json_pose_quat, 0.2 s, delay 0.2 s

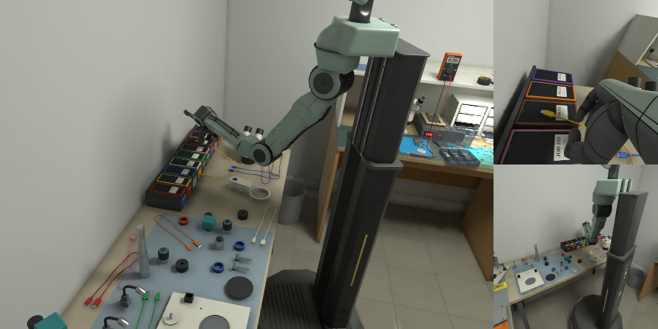R 489 -522 870, 26 -21 -94, -64 -77 0, 5, tips 22 39 129, 24 74 131, 8 52 89, -13 49 80. Base. Camera 472 1134 1745, -10 -85 -52, -99 8 6
{"arm": {"position": [0.489, -0.522, 0.870], "rotation": [0.055, 0.927, -0.335, 0.157], "gripper": 0.005, "thumb": [0.022, 0.039, 0.129], "index": [0.024, 0.074, 0.131], "middle": [0.008, 0.052, 0.089], "ring": [-0.013, 0.049, 0.080]}, "base": [0.000, 0.000, 0.000]}

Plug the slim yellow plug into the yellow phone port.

{"arm": {"position": [0.496, -0.560, 0.867], "rotation": [0.061, 0.923, -0.344, 0.160], "ring": [-0.013, 0.049, 0.079]}}
